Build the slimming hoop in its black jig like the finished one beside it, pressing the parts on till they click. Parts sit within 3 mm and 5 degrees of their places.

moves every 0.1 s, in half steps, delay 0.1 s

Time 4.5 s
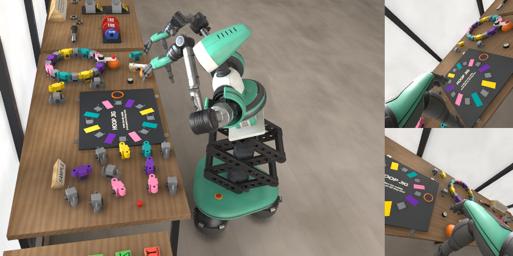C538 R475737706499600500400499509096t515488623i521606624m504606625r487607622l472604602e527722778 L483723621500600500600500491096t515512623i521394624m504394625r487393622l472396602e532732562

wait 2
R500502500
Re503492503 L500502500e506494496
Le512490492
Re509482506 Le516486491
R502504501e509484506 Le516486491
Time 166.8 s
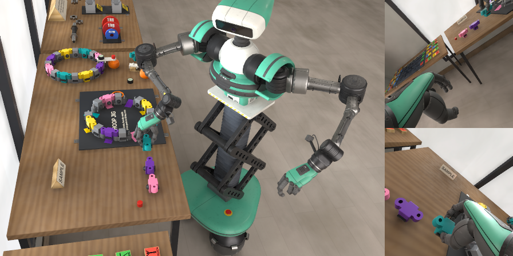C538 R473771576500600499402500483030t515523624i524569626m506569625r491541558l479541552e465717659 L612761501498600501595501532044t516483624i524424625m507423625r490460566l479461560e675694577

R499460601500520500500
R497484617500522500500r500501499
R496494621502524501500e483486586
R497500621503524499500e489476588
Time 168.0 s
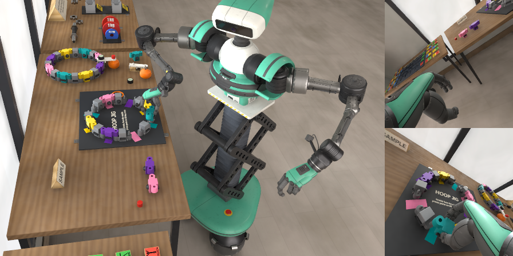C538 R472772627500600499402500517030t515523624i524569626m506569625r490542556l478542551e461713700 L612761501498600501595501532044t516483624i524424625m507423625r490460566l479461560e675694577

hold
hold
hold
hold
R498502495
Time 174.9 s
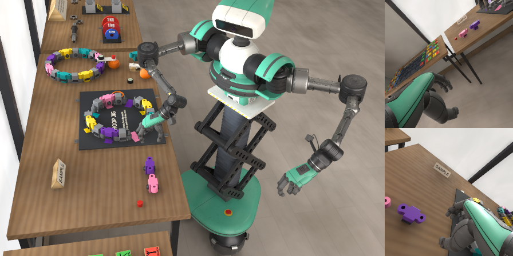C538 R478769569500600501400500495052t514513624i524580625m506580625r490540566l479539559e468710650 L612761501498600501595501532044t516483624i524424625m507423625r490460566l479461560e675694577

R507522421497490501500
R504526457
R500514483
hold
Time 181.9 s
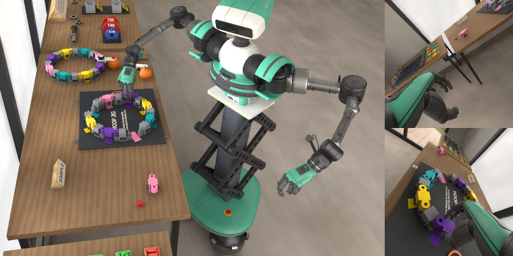C538 R443777670499600500482500402030t515523624i524569625m506569625r490542556l478542551e501705751 L612761501498600501595501532044t516483624i524424625m507423625r490460566l479461560e675694577

hold
R500508500t502527492i498485496m500487496r500501500
R500516500t503534488i497481494m500484494
R503520499t503535487
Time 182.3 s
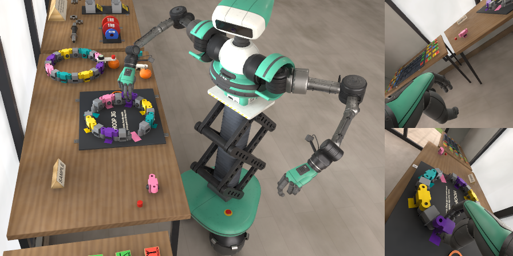C538 R443778670499600500482500402030t515523624i524568625m506569625r490543556l478542551e501705751 L612761501498600501595501532044t516483624i524424625m507423625r490460566l479461560e675694577

R507518498
R509518499
R513524499
R518532498
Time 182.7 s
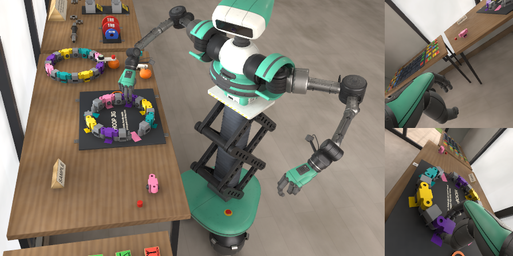C538 R444781669497600500482499402030t513523624i523567625m506568624r490543556l478542551e500705751 L613761502498600501595501532044t516483624i524424625m507423625r490460566l479461560e675694577

R520538497
R522536500
R519536501
hold
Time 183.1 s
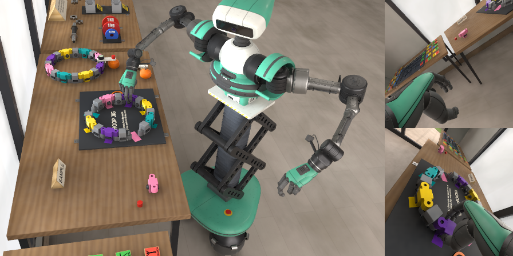C538 R444781669496600499481498402030t511521624i522566625m506566623r490543556l478542551e500704751 L613761502498600501595501532044t516483624i524424625m507423625r490460566l479461560e675694577

hold
R509518499501498496500
R503504499501500498500t505529492i499488497m500489497
R501502498t502510498i500496499m500496499
Rt500499500i500500499m500500499
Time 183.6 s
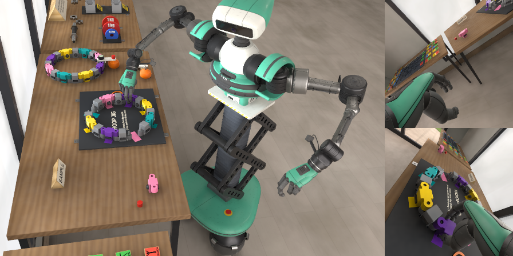C538 R444781669496600500481499402030t511521624i522566625m506567624r490543556l478542551e501704751 L612761502498600501595501532044t516483624i524424625m507423625r490460566l479461560e675694577

Rt499499500i500501500m500501499
Rt500499500i500502500m500502499
Rt500499500i500502500m500502500
Rt501496500i500506500m500505501r500499501l500499501
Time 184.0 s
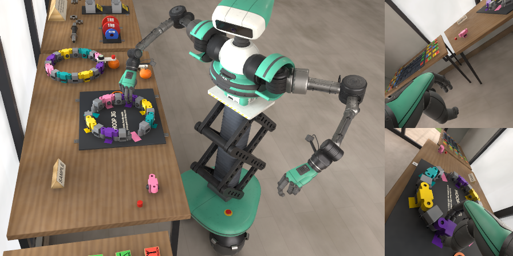C538 R444782669497600500481499402035t511518624i523568625m506568623r490543556l478542551e501704751 L612761501498600501595501532044t516483624i524424625m507423625r490460566l479461560e675694577

Rt503497500i500507501m500506502r500500503l500500503
Rt503499501i501506501r500499504l500499503
Rt503501500m500503501r500499503l501498506
R500496500t502502500r500497504
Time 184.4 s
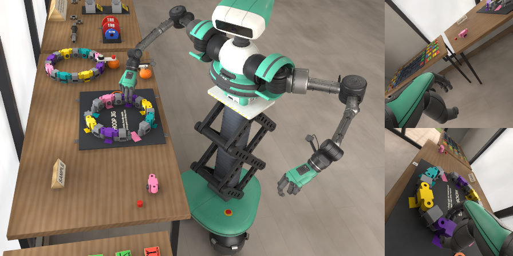C538 R444782669497600500481499402044t513515624i523574625m506574625r490543559l478541554e500704751 L612761501498600501595501532044t516483624i524424625m507423625r490460566l479461560e675694577

R500478500i500501500r500498504l500500503
R500454500m500501500r500498503l500500502
R500430500r500500502e522502511
R500416500r500500502e523506511
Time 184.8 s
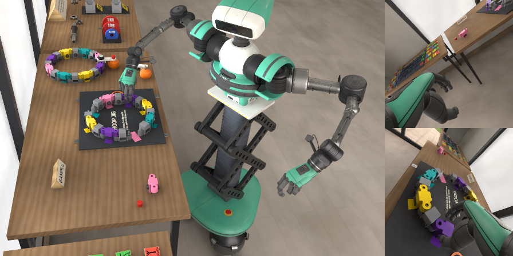C538 R444777669497600499481499402044t515517624i523576625m506576625r490540564l478540558e502704752 L612761501498600501595501532044t516483624i524424625m507423625r490460566l479461560e675694577

R500424500
R502446501500498500500r500501501
R500470500
hold
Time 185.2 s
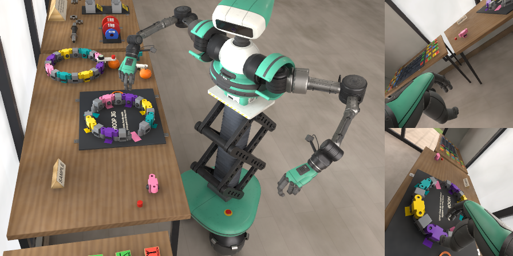C538 R444762669496600499481499402044t515517624i523576625m506576625r490540566l478539559e506704753 L612761502498600501595501532044t516483624i524424625m507423625r490460566l479461560e675694577

hold
hold
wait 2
B499494494
B498484484
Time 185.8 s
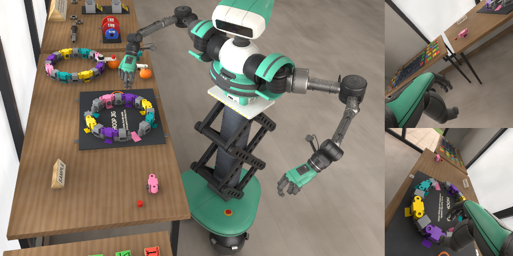C538 R444760669496600499482499402044t515517624i523576625m506576625r490540566l478539559e506704754 L612761501498600501595501532044t516483624i524424625m507423625r490460566l479461560e674694578

B496472473
B495462464
B494455457
B493452453
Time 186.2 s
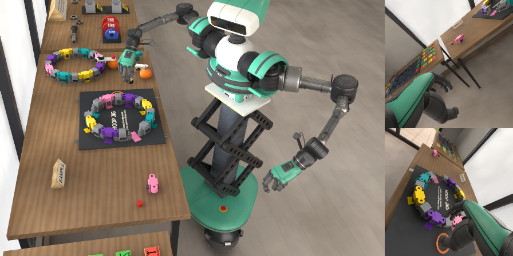C538 R439760691496600500473499404044t515517624i523576625m506576625r490540566l478539559e508704773 L592761509498600502597501524044t516483624i524424625m507423625r490460566l479461560e658694580

B492453453
B493456456
B494461462
B496470470
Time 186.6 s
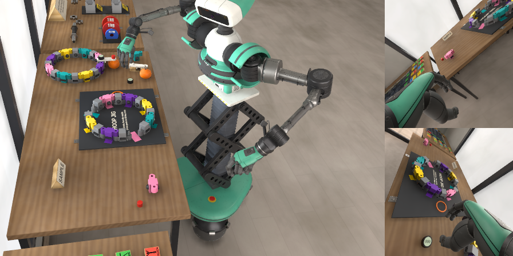C538 R435761726496600500461498408044t515517624i523576625m506576625r490540566l478539559e514704797 L562760526499600501599501510044t516483624i524424625m507423625r490460566l479461560e638694587

B497480480
hold
hold
R503496493
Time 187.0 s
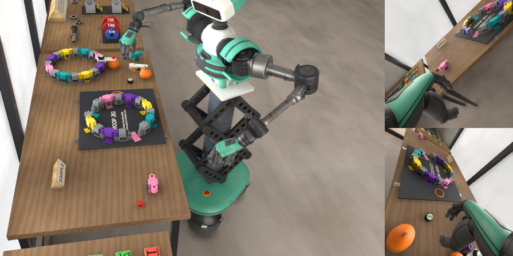C538 R434761740497600500456498410044t515517624i523576625m506576625r490540566l478539559e516704804 L551760534499600501600501505044t516483624i524424625m507423625r490460566l479461560e632694589

hold
hold
hold
hold
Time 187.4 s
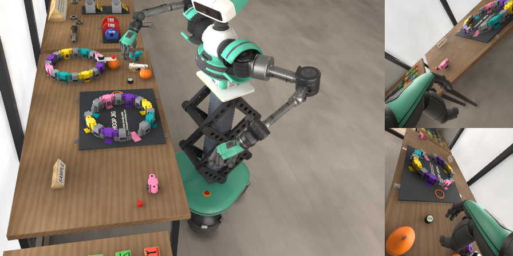C538 R435760738496600500456499410044t515517624i523576625m506576625r490540566l478539559e516704804 L552761532499600502600501506044t516483624i524424625m507423625r490460566l479461560e633694589

hold
hold
L478502496500498500500t499504500i500495500m500496500
L451504494500496500500
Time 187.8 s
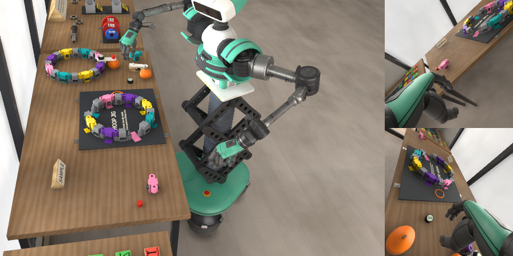C538 R435760738496600500456499410044t515517624i523576625m506576625r490540566l478539559e516704804 L552761532499600502600501506045t516483624i524424625m507423625r490460566l479461560e632694588

L422508486500494500500
L402512481498494499500t500501500
L391514481498492499500
L389512482498492499500
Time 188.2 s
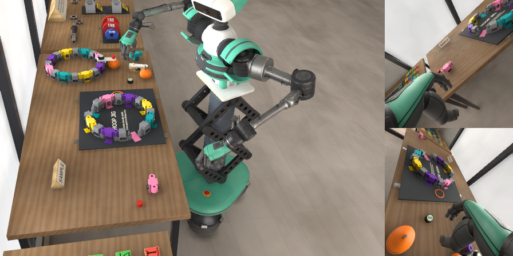C538 R435761739496600500456498410044t515517624i523576625m506576625r490540566l478539559e516704804 L538763530499600501600501509052t515487624i524420625m507420625r490460566l479461560e625695580

L387512481498492499500
L387512481498492499500
L388512480500490500500
L390512480500490500500
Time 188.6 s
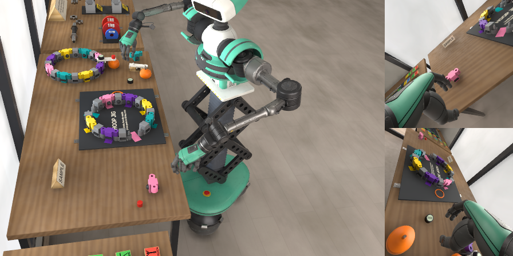C538 R435761738496600500456499410044t515517624i523576625m506576625r490540566l478539559e516704804 L514765526500600501599500515052t515487624i524420625m507420625r490460566l479461560e609700568

L391514481497492501500
L400518482496492500500
L425524488
L455528493498496499500
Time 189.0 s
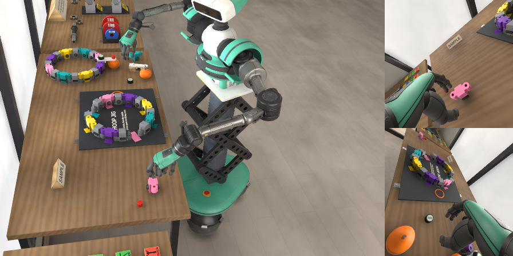C538 R435761738496600500456499410044t515517624i523576625m506576625r490540566l478539559e516704804 L491769522500600501598500521052t515487624i524420625m507420625r490460566l479461560e590708561

L483520495
L494506498
L501498498499500502500
hold
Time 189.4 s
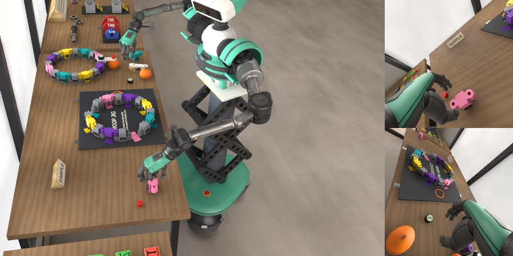C538 R435761738496600500456499410044t515517624i523576625m506576625r490540566l478539559e516704804 L485773521501600500597499523052t515487624i524420625m507420625r490460566l479461560e583711560

hold
hold
hold
L503520514
L506540524e508498501
